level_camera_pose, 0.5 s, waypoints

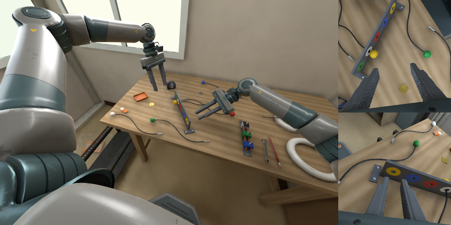R 167 469 426, -74 67 -5, -28 -24 93, 26. L -52 373 569, 22 96 -20, -65 -1 -76, 69. Camera 557, 0 73 69, 100 0 0
R542617356426567495472476593026 L487593392522596480435499424069

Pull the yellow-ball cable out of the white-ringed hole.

R539621356422562499478474594026 L504613394545589500500500400053
